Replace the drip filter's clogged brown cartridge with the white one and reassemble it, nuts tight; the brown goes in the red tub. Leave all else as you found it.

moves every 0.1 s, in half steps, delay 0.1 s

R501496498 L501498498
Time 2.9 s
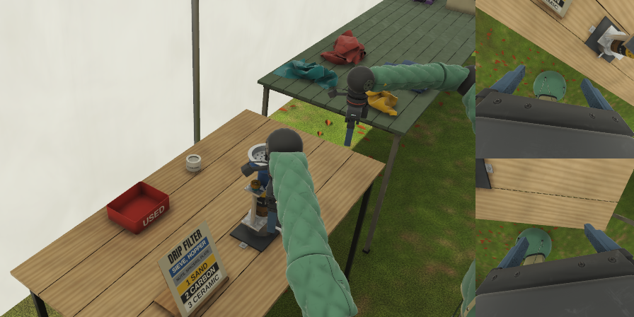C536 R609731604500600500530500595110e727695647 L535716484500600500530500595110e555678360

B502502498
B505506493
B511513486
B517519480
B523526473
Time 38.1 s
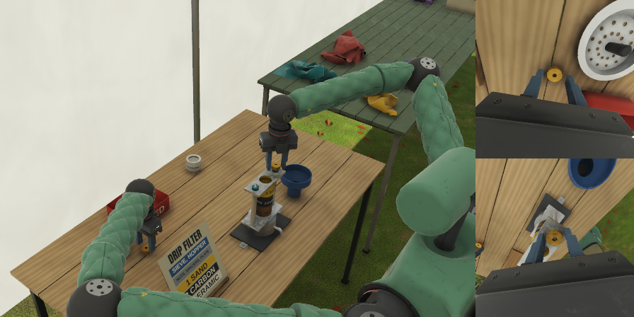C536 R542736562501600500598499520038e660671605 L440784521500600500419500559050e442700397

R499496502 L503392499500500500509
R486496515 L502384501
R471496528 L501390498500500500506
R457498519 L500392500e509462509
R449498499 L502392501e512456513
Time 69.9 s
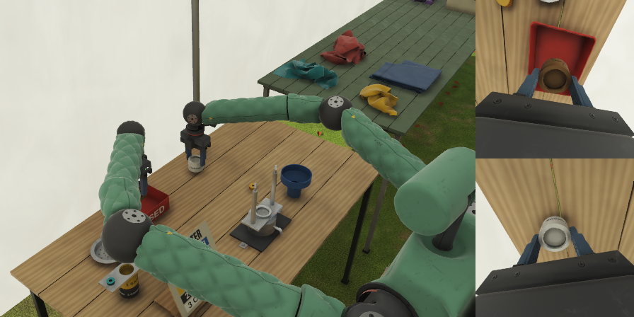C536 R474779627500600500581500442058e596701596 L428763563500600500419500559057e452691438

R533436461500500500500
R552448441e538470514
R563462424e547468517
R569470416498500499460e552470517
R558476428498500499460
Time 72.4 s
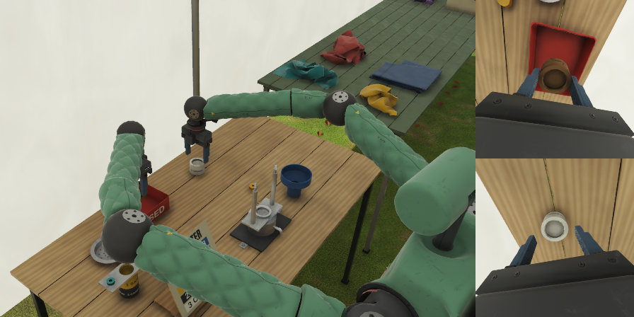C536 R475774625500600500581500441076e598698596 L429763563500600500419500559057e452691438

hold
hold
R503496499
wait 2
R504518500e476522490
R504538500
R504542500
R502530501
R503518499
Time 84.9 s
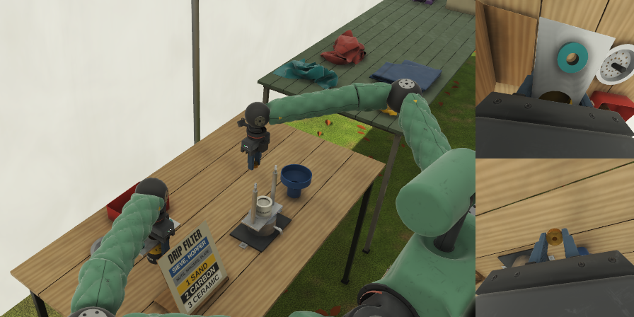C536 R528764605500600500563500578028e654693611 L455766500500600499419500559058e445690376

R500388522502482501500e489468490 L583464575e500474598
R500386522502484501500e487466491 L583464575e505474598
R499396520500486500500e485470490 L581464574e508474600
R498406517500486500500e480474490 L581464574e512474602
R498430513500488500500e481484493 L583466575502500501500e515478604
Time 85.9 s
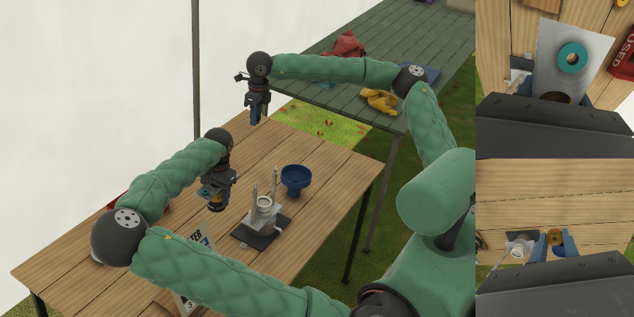C536 R527725613500600499545501589028e654679607 L498750540500600500419500559058e452674423

L585464563e537486592
L593462551e539484587
L598462522e535480564
L597466495e528480543
L576484478e516490526
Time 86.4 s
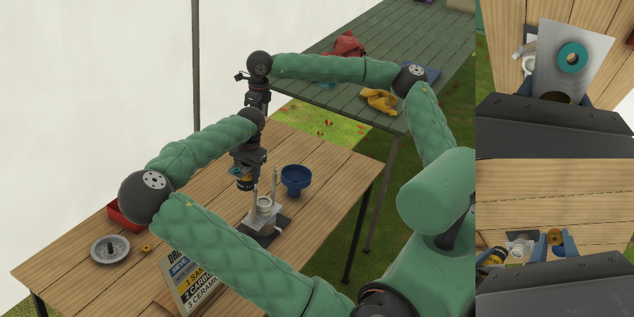C536 R527725613500600499545501589028e654678607 L521741554499600500419500559058e462666444

L555506474e508504520
L529522481e500518518
L511526492e496522516
L502518496e496520513
L502510496e497516510
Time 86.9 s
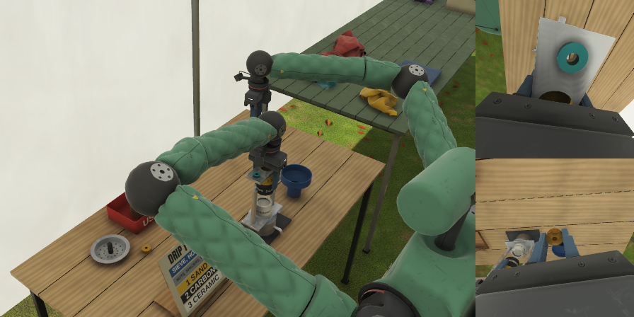C536 R527725613500600500545501589028e654678607 L534745550500600500419500559058e464665447

Le498512508
hold
hold
hold
hold
hold
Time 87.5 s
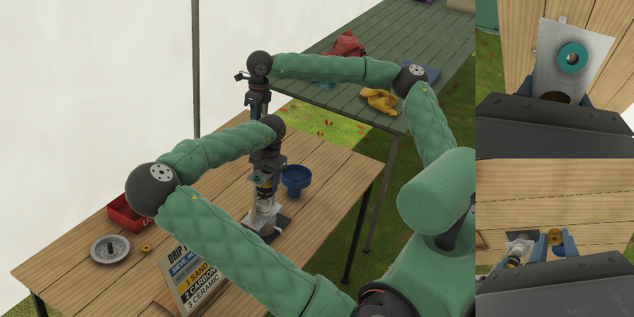C536 R527725613500600500545501589028e654678607 L534746550500600500419500559058e464666448

R500496496 L499496497
R498496495 L497496496
hold
hold
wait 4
L500506496
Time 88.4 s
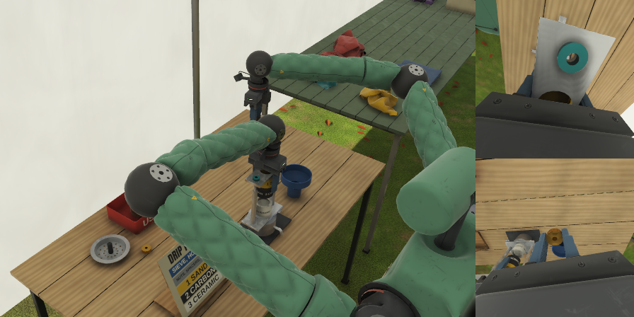C536 R527725613500600500545501589028e654678607 L533746550500600500419500559058e464666447

L500518496
L500524496
L500522496
L502520496
L501518498
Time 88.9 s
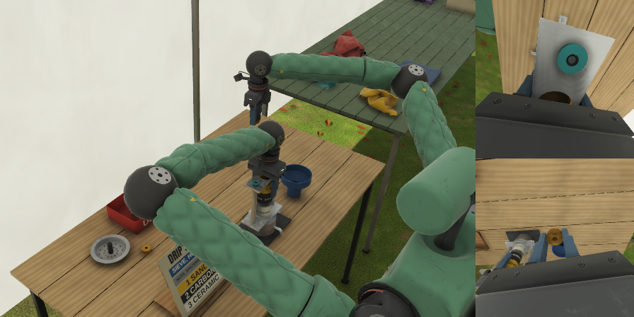C536 R527725613500600500545501589028e654678607 L533752550500600500419500559058e463668448

L501514498
L499510497
hold
hold
hold
L500490496
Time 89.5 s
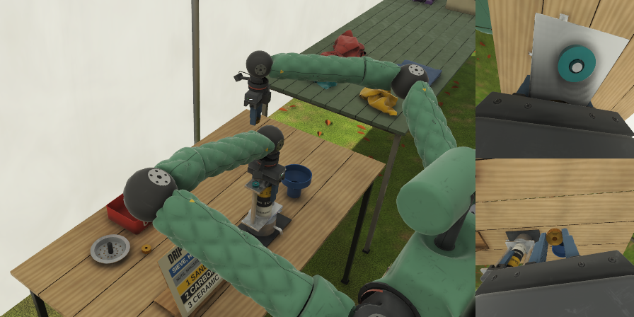C536 R527725613500600500545501589028e654678607 L533755550500600500419500559058e463671449

L500482496e504498504
L501478498e504496504
L501480498e504500506
L501484498
L499488497
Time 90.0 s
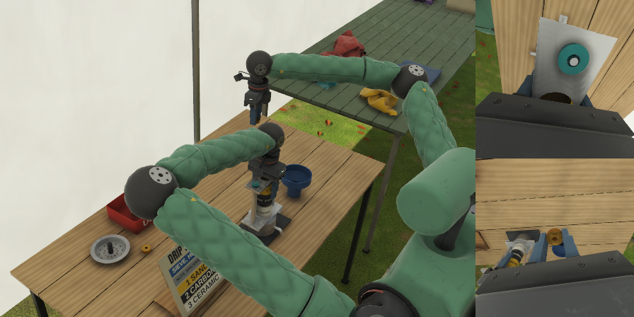C536 R527725613500600500545501589028e654678607 L533752550500600500419500559058e464668448

hold
hold
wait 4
L502502496
L504508497
L504510497
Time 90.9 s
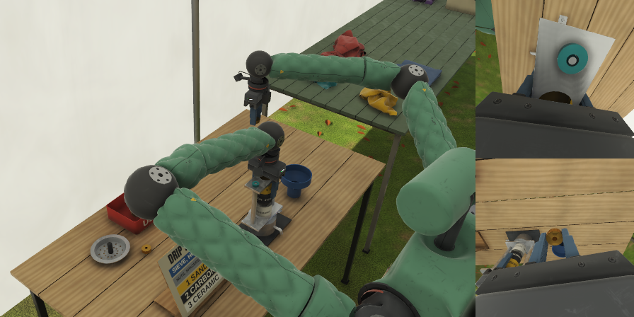C536 R527725613500600500545501589028e654678607 L533753550500600500419500559058e464669449

L501510498
L499508497
L500504496
hold
hold
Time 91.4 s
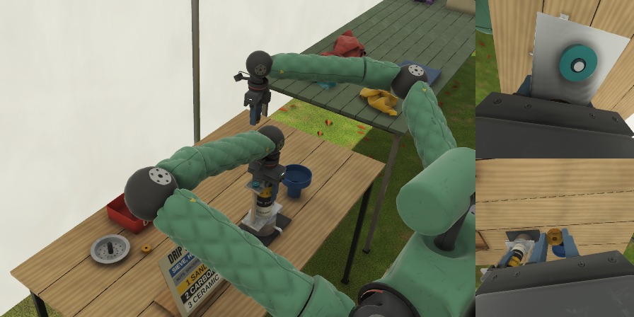C536 R527725613500600500545501589028e654678607 L534755550500600500419500559058e463670449

L502490496
L502484496
L501478498
L501480498
L502484496
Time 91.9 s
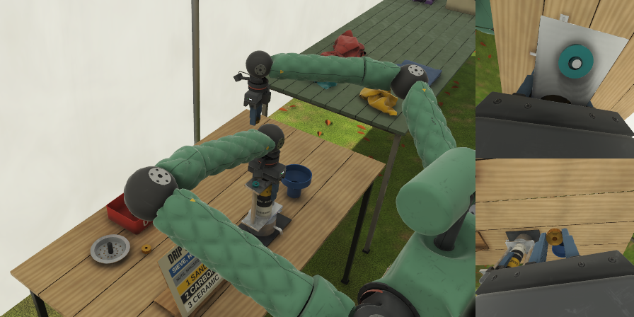C536 R527725613500600500545501589028e654678607 L534753550500600500419500559058e463669449

L499486497
L499490497
hold
hold
hold
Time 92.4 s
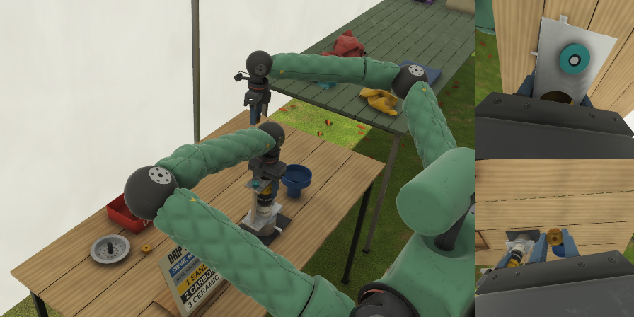C536 R527725613500600500545501589028e654678607 L534752550500600500419500559058e464669448

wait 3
L501502498
L501508498500502500500
L502512496
L502508496
L501504498
L499502497
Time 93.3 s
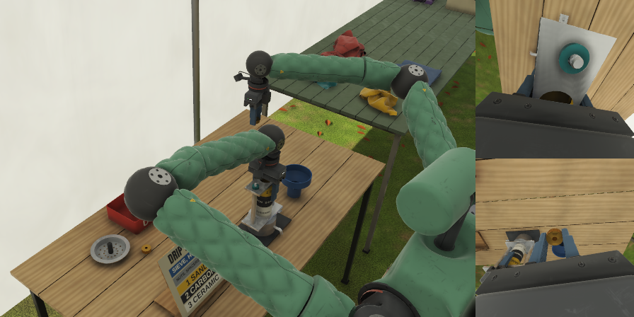C536 R527725613500600500545501589028e654678607 L534755550500600500420500560058e463670449

hold
hold
L500500496500500500518
hold
hold
hold
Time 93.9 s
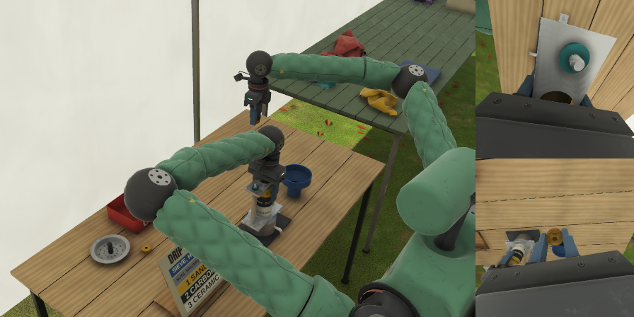C536 R527725613500600500545501589028e654678607 L534755550500600500420500560064e463671449

L501492498
L501468498e505490503
L501438498e507476495
L499410497500496500500e510468489
L497394496500490500496e510464485
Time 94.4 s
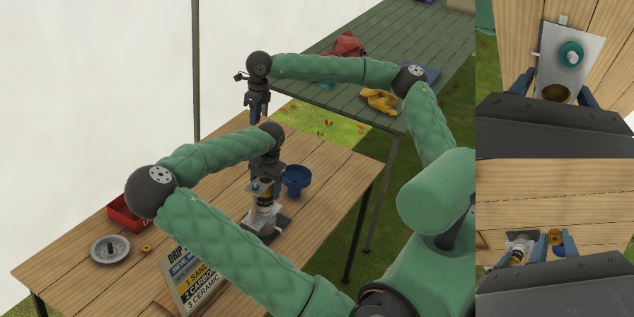C536 R527725613500600499545501589028e654678607 L534750550500600500420500560076e464667448

L482396491500482500500e508464475
R501496494502498501500 L464410487500474500492e501470467
R507492472502494501500 L437444478500470500500e488488456
R513486446500490500500 L416474471500468500496e477504448
R521484421500484500500 L401506466500466500500e470520445
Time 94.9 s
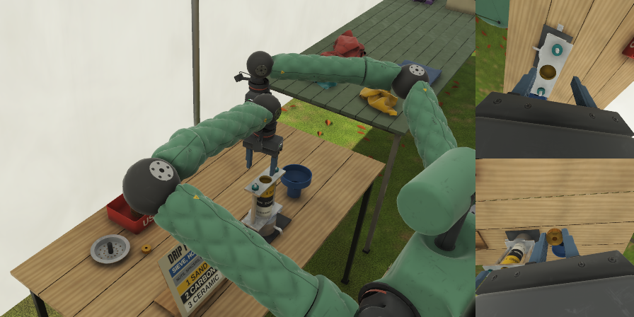C536 R528724610499600500543500590028e655678607 L524727547500600500409500542064e463657435

R527480406500480500500 L399524465500466500496e468528448
R531480397498478499500 L399536465500466500500e469532451
R533480398499478497500 L402536467500466500496e472532453
R532480400499476497500 L402534467501466503500e476530454
R530480399498476499500 L401534466499466502496e477532457
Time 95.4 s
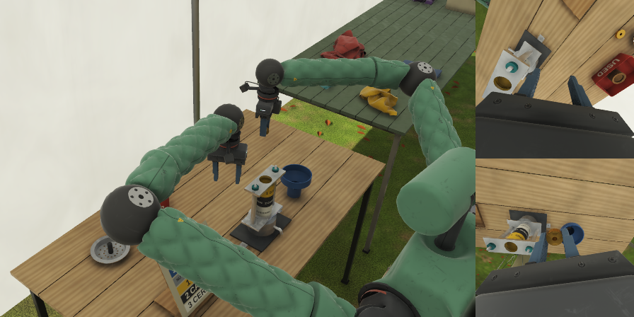C536 R535720586500600501526499597028e660675606 L498735539501600500401501512056e456663419

R530482399500478500500 L397534464500464500500e477532457
R527486406500480500500 L399534465500466500496
R521502426498482499500 L399534465501466503500
R514524449498486499500 L401534466501466503496
R508530475498490499500 L402536469500466500500e487530473
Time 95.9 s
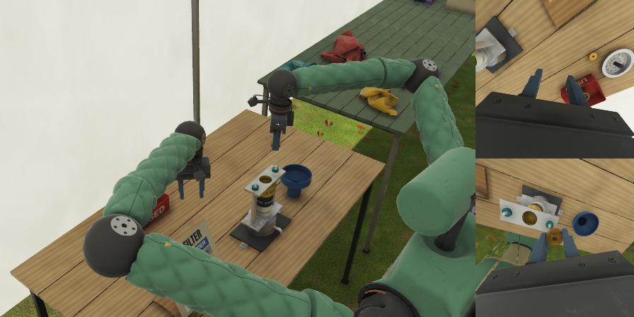C536 R542719563500600500507500600028e660673606 L471744530500600500402500481044e451670406

R505524489 L403542470500464500500e487530476
R502516496500498500500 L410552471500464500500e487534482
R501508498 L420562471499466502500
L432576475499466502500
R503498499 L447590480500466500500
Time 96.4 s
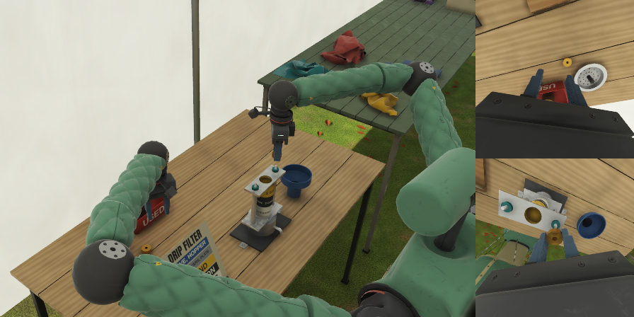C536 R542724561500600500504500600028e660675607 L447758523500600500413500451044e447678399

L466592488502468501500e487542516
L481586493501472503500
L493560496501480503500
L499538497500490500500
L501518498500496500500
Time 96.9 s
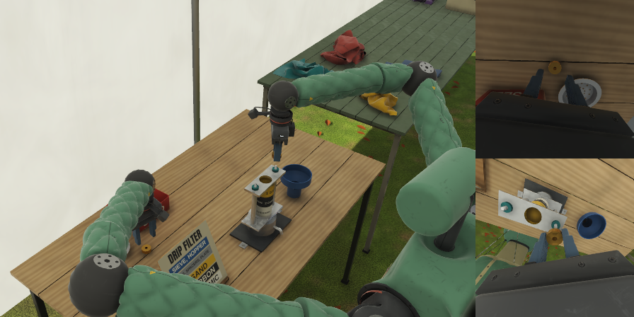C536 R542724561500600500504500600028e660675607 L440780521500600500427500432044e445686400

L502510501
hold
L503498499
hold
hold
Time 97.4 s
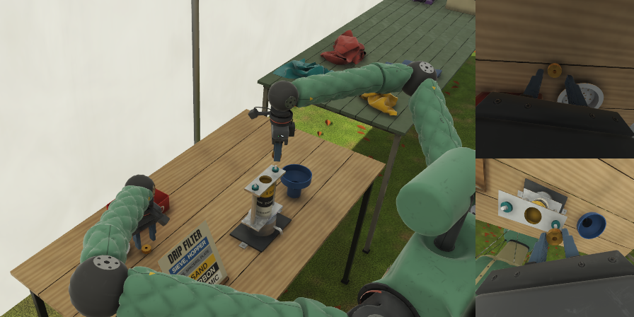C536 R542724561500600500504500600028e660675607 L440782521500600500428500431044e445687400

hold
hold
R504498500 L502496501
L504496502
R504498502
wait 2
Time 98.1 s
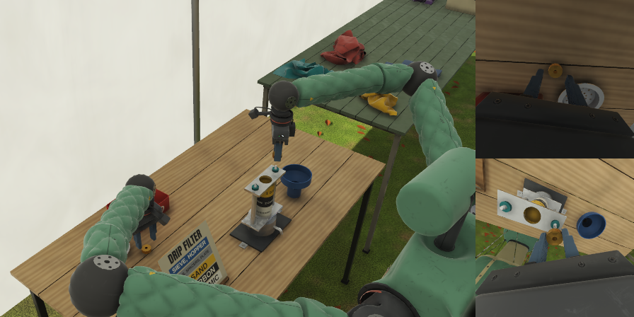C536 R542725561500600500504500600028e660676607 L441782521500600500428500431044e445686401

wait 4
R501514498e492508503 L501518498
R501530498e491514504 L499536497
R501538498e490520506 L499540497
R500532500e492520507 L500528500
R503524499 L503518499
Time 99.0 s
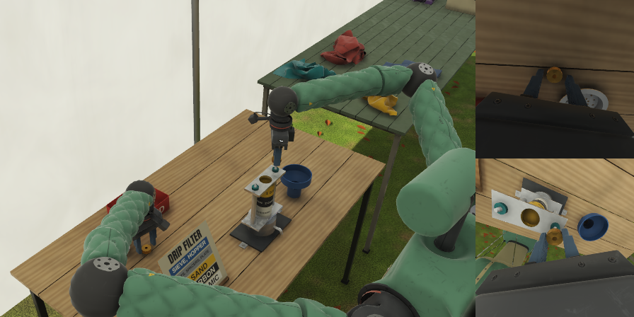C536 R542731561500600500504500600028e660678607 L440789521500600500428500431044e444690402

R503516499 L503508499500500500460
R503510499 L503500499500500500460
R503506499499506502500 L503498499500500500460
R503502499499544502500 L503498499502500501471
R503502499500586500500e494484495
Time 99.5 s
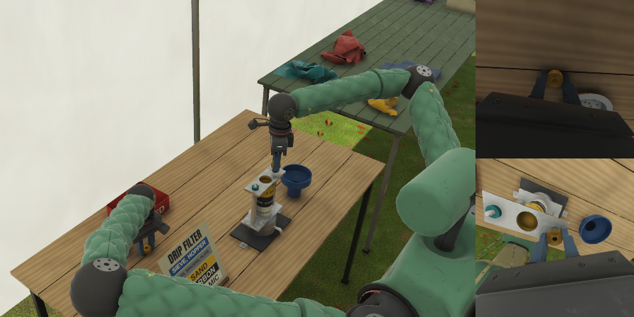C536 R542734561499600500508500600028e660679608 L440791521500600500428500431028e444691402

R503502499500608500500
R501500498500604500500e493478492
R503500499500568500500
R503500499500526500500
hold
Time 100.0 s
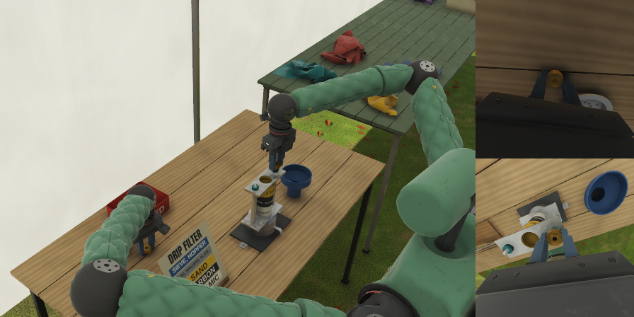C536 R542735561499600500574500567027e661674606 L440791521500600500428500431028e444691402

hold
R503500499500500500511 L501474498499494502500
L501452498500486500500e504480509
L502434501500474500500
L502430501500466500500
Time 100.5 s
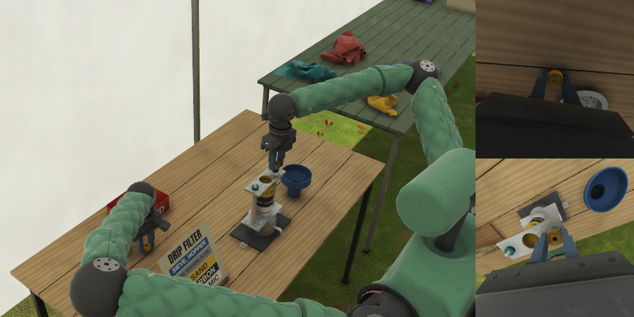C536 R542735561500600500575500567038e661673606 L440785521500600500433500426028e445686401

L503428499500462500500
R503496495 L501428498500460500500
R505494476 L501428498500460500500
R506494456 L501430498500462500500e511468510
R492496449 L503430499500460500500
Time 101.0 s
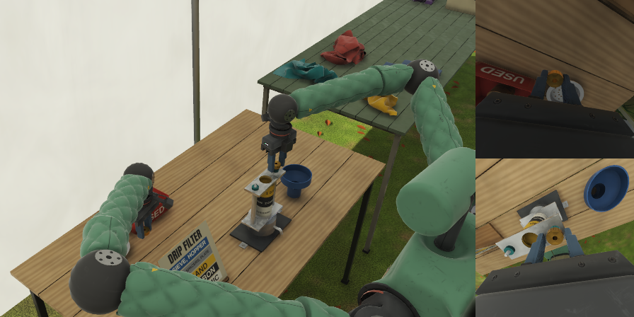C536 R543735559500600500574500567039e660673606 L440767521500600500462500407028e447678398

R470496458 L503430499499460502500
R453496483 L498430499498460499500
R449498513e454502497 L496432498498462499500
R458498539e471506499 L500430500500462500500
R477496551 L504430502499460502500
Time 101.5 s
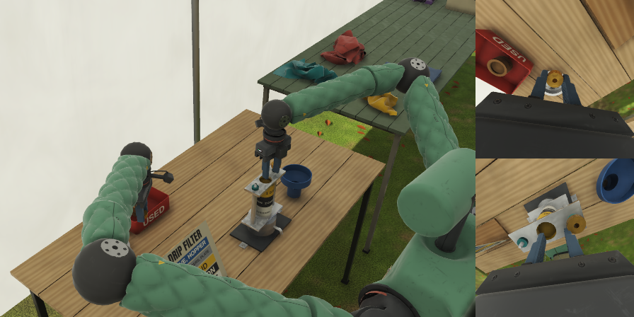C536 R536735552500600500575500566038e651671605 L440752521500600500493500400028e450670397

R508496547 L506428501500460500500
R533496541 L504426500500460500500
R552498512 L505426498500462500500e514468512
R553498484 L505428498499462502500
R545498455 L504442496499470502500
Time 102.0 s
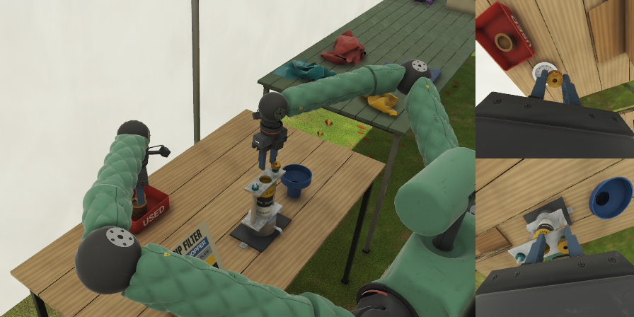C536 R538735563499600500574500567039e658674606 L440732522500600500532500405028e455659396

R526496448e493496496 L500458496500478500500
R497498452e470490494 L496476498501486498500
R469498460 L496488498500492500500
R452498485 L496494498
R451498513
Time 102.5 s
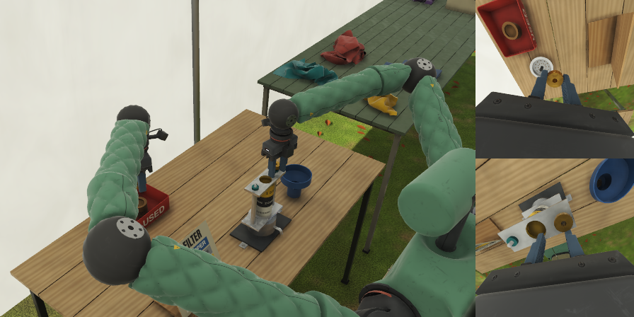C536 R541735553500600500575500567038e655671605 L441724521500600500546500411028e456657396

R460498540
R479498550e489512504
R508498547e513508504
R534500539 L507494499
R551500514
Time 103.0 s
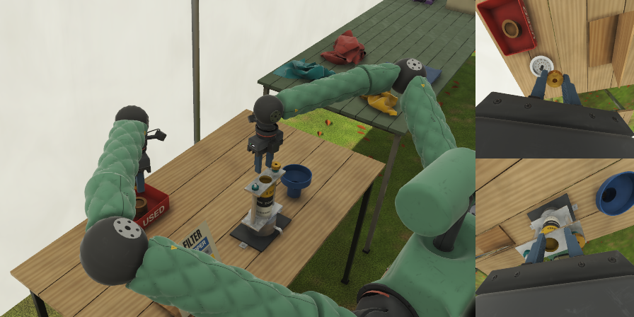C536 R533735561499600500574500567037e654673605 L440725521500600499547500411028e457656396

R555500483
R545498455
R526496448
R496498453e469494496
R469498460e447490494
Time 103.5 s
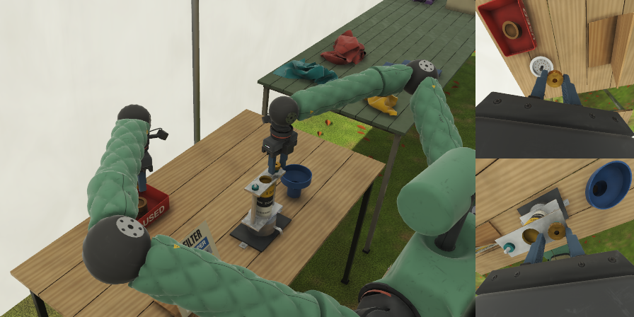C536 R543735557500600501574500567040e659673606 L441724521499600499546500411028e457656395

R452498485
R449498513
R458498539
R479498552
R508498551e515514505
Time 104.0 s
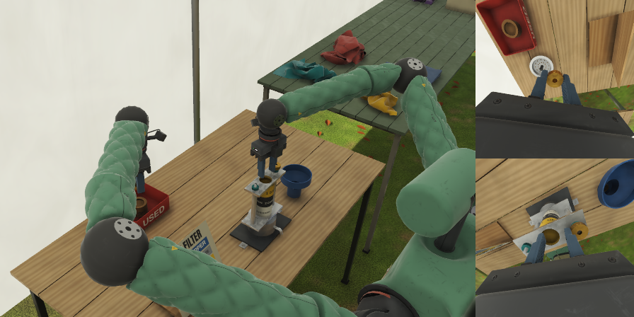C536 R532735556500600500575500567036e650673605 L440725521500600499546500411028e456656396

R534498548e534516508
R554498518e541512507
R556498490e533510505
R538498483e517504502
R513498491e499506502
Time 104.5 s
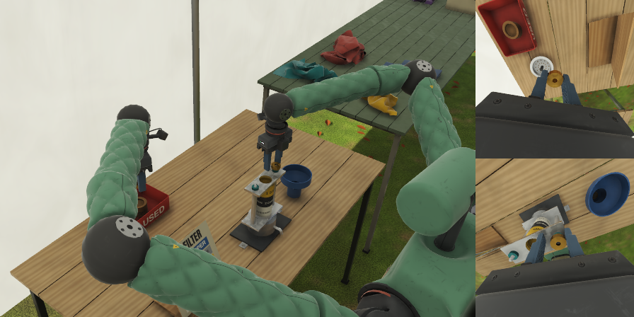C536 R542736562499600500574500567038e661674606 L441724521500600499546500411028e457656395

hold
R501498498500500500462
R503496499
hold
hold
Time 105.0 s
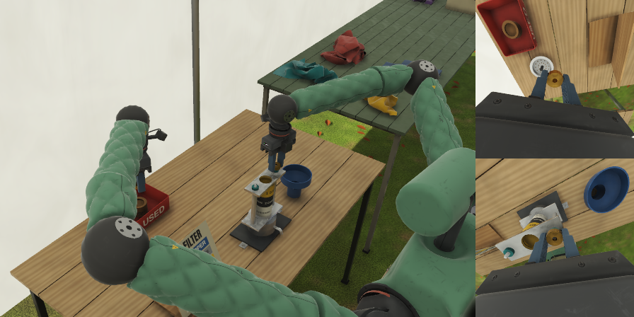C536 R542736561500600500574500567029e661674606 L440725521500600499546500411028e457656396

R503496499500506500500
R503496499500544500500
R503496499500588500500e490482493
R503496499500612500500
R503496499500614500500e490472488
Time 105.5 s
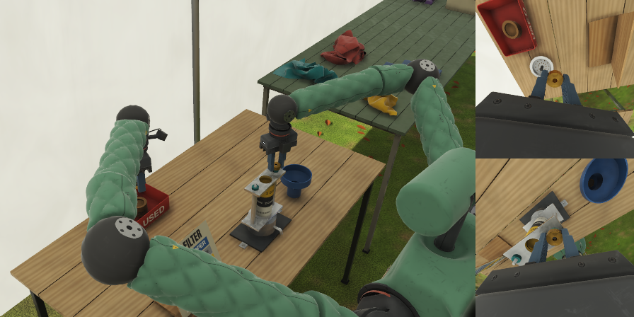C536 R542736561500600500595500531029e661670605 L440725521500600499546500411028e457656396

R503496499500614500500
R503496499500614500500e491470487
R503496499500616500500
R503496499502616501500e490466484
R503496499502614501500
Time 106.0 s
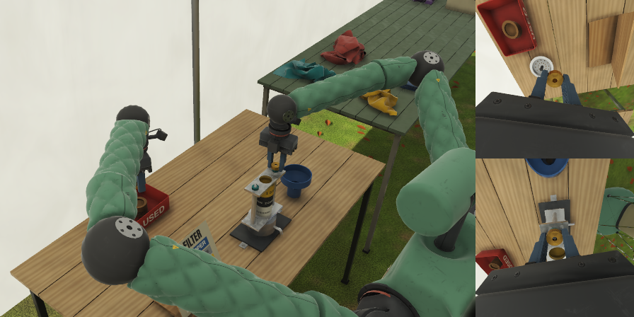C536 R542736561500600500575500434029e661662601 L440725521500600499546500411028e457656396

R503496499500614500500e488466483
R503496499500614500500
R503496499500614500500e487464480
R503496499500618500500
R503496499502620501500e487460476
